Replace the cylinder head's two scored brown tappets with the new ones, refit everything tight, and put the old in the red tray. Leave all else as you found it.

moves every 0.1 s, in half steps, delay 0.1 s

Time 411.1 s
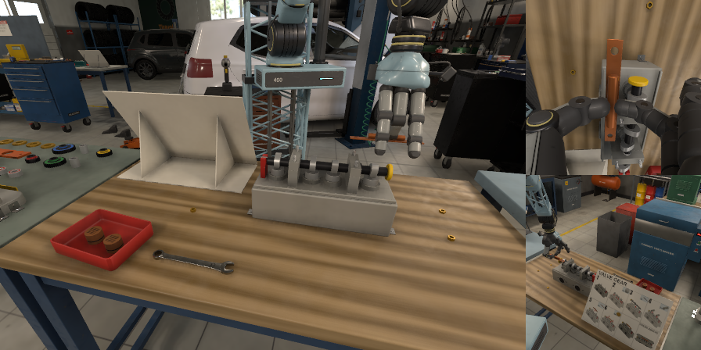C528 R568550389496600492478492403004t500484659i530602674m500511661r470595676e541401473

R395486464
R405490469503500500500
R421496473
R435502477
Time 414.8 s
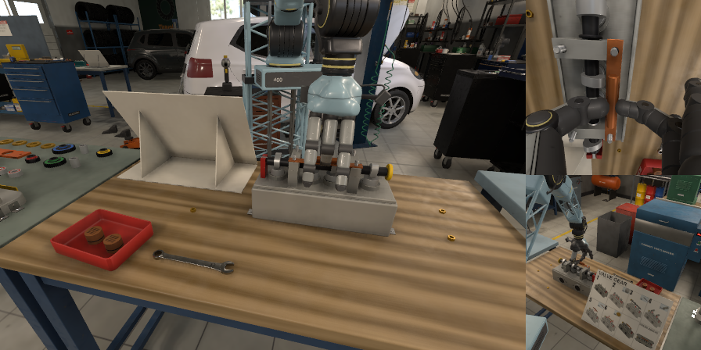C528 R533559376498600500478499402007t500483659i530603673m500513661r470595676e523410460

R500482500t500495499i500515490m500507499r500520489
R501464502t500499499i500515489m500503499r500519488
R503458503500498500500i500511491r500515489
R504466505500494500500m500499500r500509493
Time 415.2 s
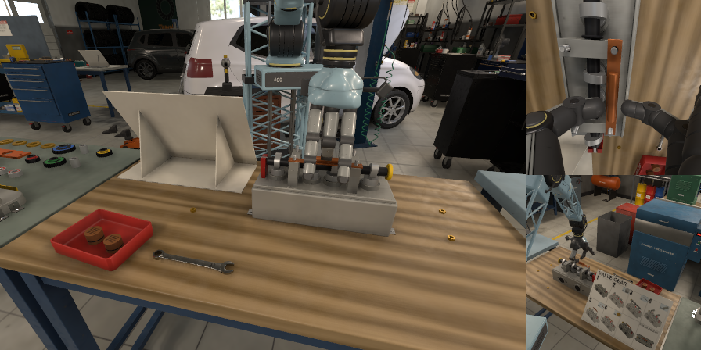C528 R533554377498600499478499402019t500478658i530618663m500520660r470617664e523408462

R508474509500488500500i500505496r500506495
R512480514500484500500i500505496
R518484518500478500500
R523486520500472500500
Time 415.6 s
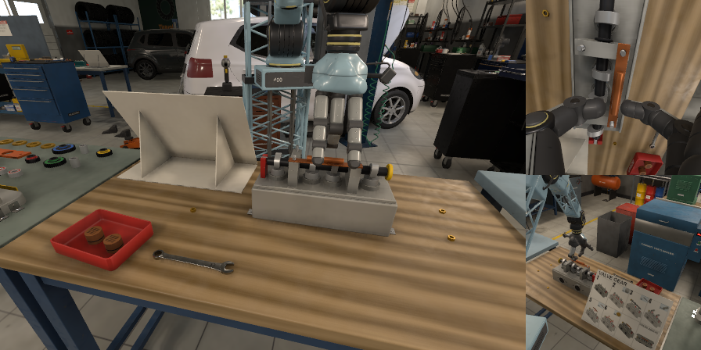C528 R535550378498600499486499401018t500478658i530623659m500519660r470624657e523405466

R528492529501464502500i500502498
R531496534501458502500
R538500538502452499500
R541504541502446499500
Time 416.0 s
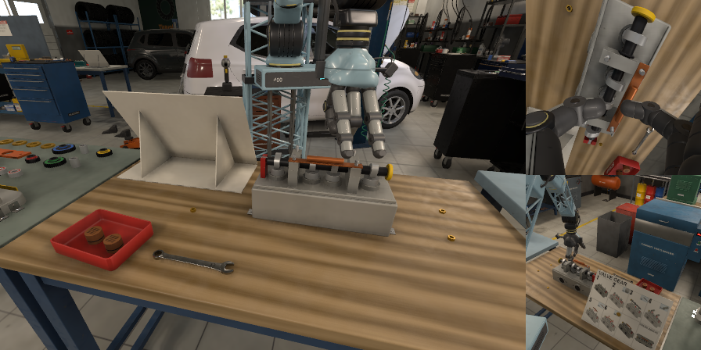C528 R541548385498600499514499401017t500478658i530623659m500519660r470625657e523402469

R549510548500440500500
R554514551500434500500e492492509
R553514552501434502500e491496508
R546514547501440502500e494498505
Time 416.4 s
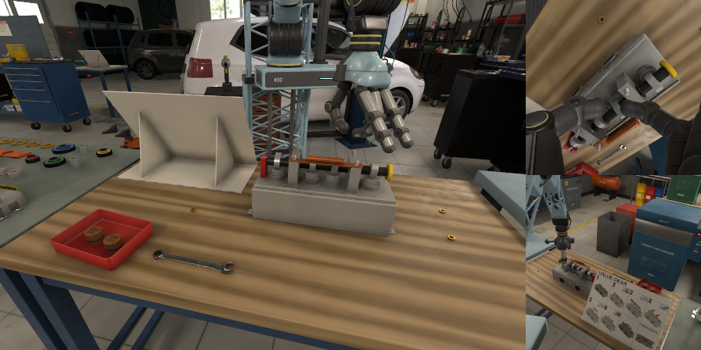C528 R551550394498600498556499417017t500478658i530623659m500519660r470625657e522399472

R544516542502446499500e498500501
R541518539502450499500e500500497
R537522537500454500500e500504494
R533524535500458500500e502506493
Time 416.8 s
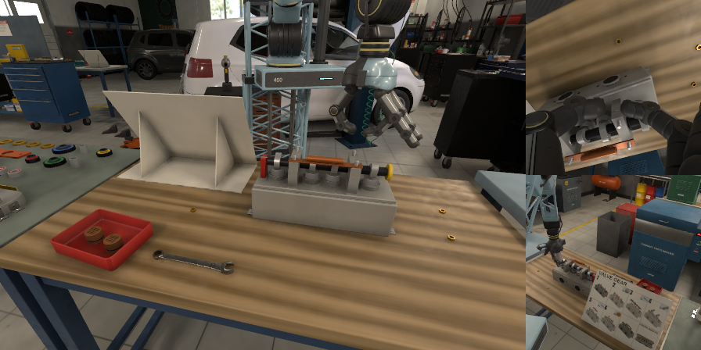C528 R560554403499600498583500444017t500478658i530623659m500519660r470624657e522399473

R532524531500462500500
R528524526500464500500
R525528526502468499500
R522532523502472499500
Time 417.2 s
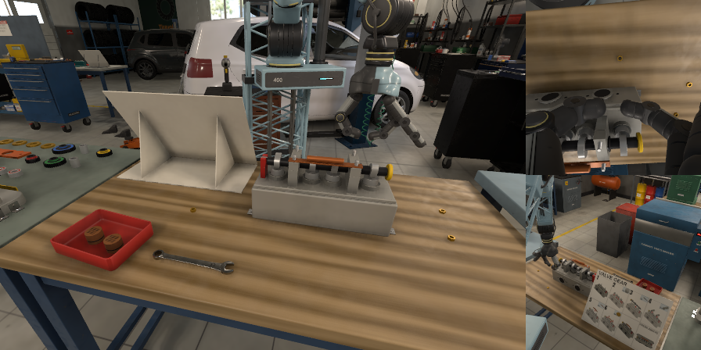C528 R565558408499600498594500466017t500478658i530623659m500519660r470624657e523400471

R520534520500476500500
R518534518500478500500
R516536515500482500500
R510538512500486500500
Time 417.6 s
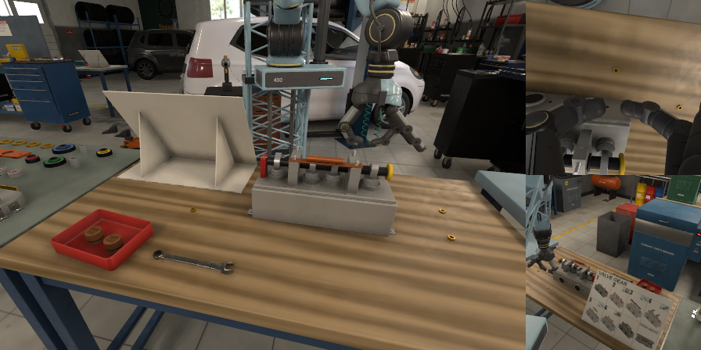C528 R570565413499600498599500484017t500478658i530623659m500519660r470624657e524403468

R508540506500488500500
R505544506500492500500
R503554503
R503562503
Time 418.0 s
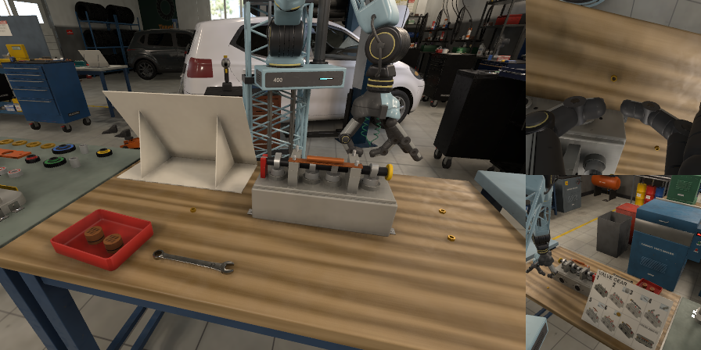C528 R572575415499600499600501493017t500478658i530623659m500519660r470624657e527408463

R501560502
R500550500
R499528498
hold
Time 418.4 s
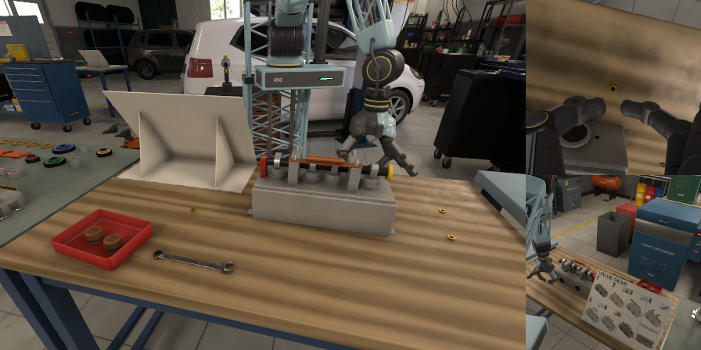C528 R572586415499600499600501493017t500478658i530623659m500519660r470624657e532415456

hold
hold
R500514500500498500500
R502530499
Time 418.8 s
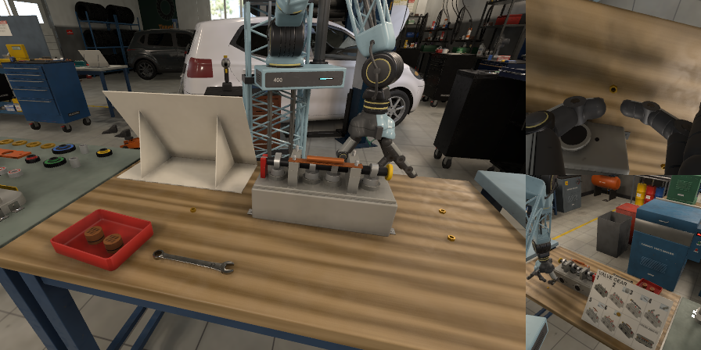C528 R572587415499600499600501493017t500478658i530623659m500519660r470624657e532416455

R502544499
R502544499
R500534500
R500522500500500500500
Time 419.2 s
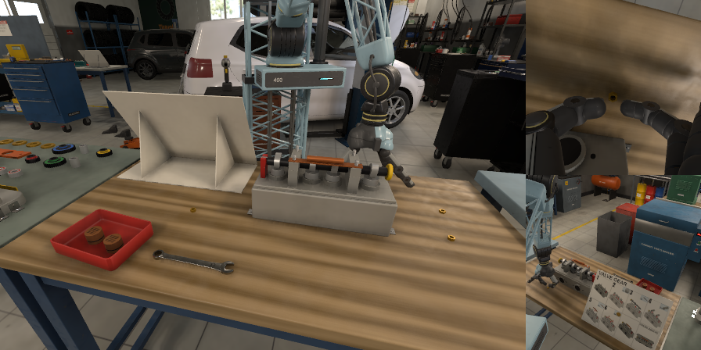C528 R572595414499600499600501494017t500478658i530623659m500519660r470624657e535421451

R498514501
R498512501
R500508500
hold
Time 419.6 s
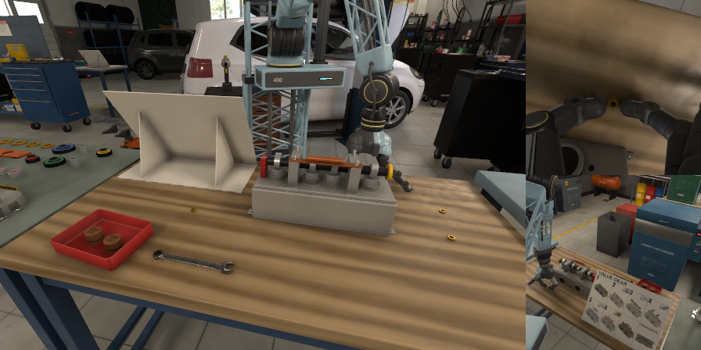C528 R572598415499600499600501494017t500478658i530623659m500519660r470624657e537423450

R500500500
hold
Rt500502500i500502498m500498500
Rt500505500m500495500
Rm500495500
Rt500504500m500495500
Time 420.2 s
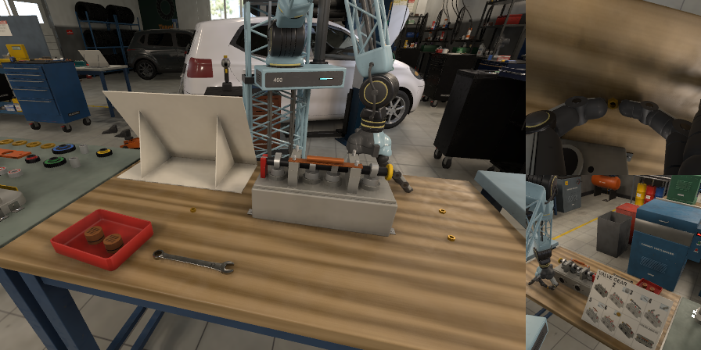C528 R572598415499600499600501494012t500481658i530622659m500516660r470624657e537424449

Rt500504500m500495500
Rt500501500m500498500
Rt500501498i500501499m500495497r500499501
Ri500500499r500497502
R500500500t500503498i500499500m500494497r500497503
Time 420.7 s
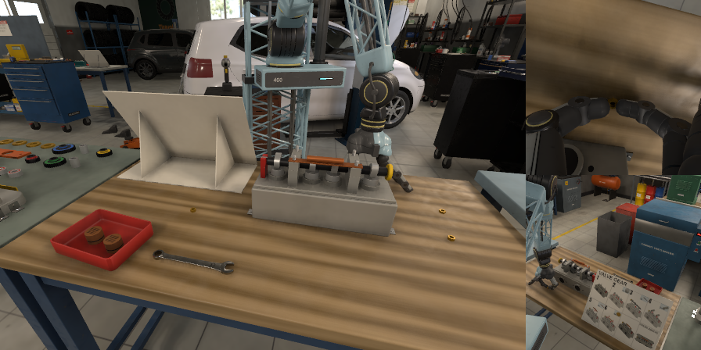C528 R572598415499600499600501494007t500483658i530622660m500513661r470624657e537424449

R500496500r500497502
R500488500t500504499i500501499r500495504
R498478501t500505498m500494497r500495504
R498470501i500502498m500493497r500494504
